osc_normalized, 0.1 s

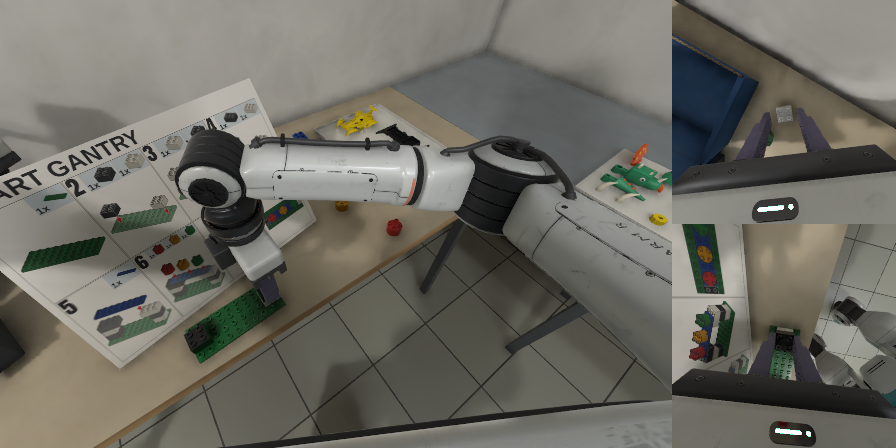R 375 91 845, 0 0 -100, -84 -54 0, 30. L 561 574 855, 7 16 -99, 92 -40 0, 48. Base. Head -6 52. Camera 144 -8 1293, 62 -6 -78, -10 -100 0

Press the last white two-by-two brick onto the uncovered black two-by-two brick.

[0.000, 0.000, -0.008, 0.000, 0.000, 0.000, 0.75, -0.002, -0.001, -0.042, 0.000, 0.000, 0.000, 0.25, 0.000, 0.000, 0.000, 0.000, 0.000]
